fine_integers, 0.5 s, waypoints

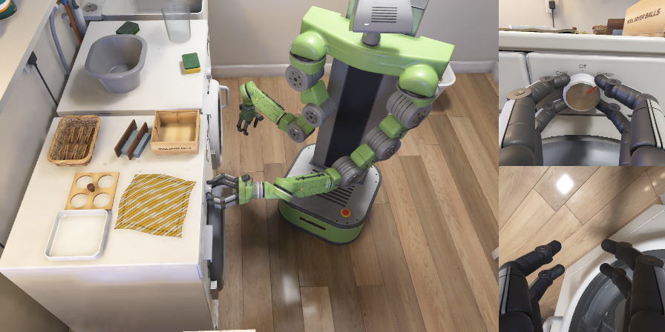R 10 -482 421, -1 -3 -100, 99 -17 0, 50, tips 18 -33 146, 18 33 147, -18 33 147, -18 -33 146. L 628 -296 779, 50 -87 0, -87 -50 1, 29, tips 19 23 145, 18 -22 145, -18 -25 146, -18 25 146. Base. Camera 1237 178 1914, -54 -29 -79, -47 88 0
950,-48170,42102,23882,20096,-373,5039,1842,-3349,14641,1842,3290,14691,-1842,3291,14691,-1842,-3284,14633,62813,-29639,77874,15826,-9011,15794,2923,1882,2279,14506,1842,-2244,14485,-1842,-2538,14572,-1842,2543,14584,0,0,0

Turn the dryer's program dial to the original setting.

959,-48172,42092,23882,20095,-360,5056,1842,-3350,14636,1842,3324,14696,-1842,3325,14696,-1842,-3351,14697,62833,-29647,77964,16449,-5155,12774,1364,1878,1630,14363,1842,-987,14139,-1842,-800,14075,-1842,865,14077,-1,-2,-1
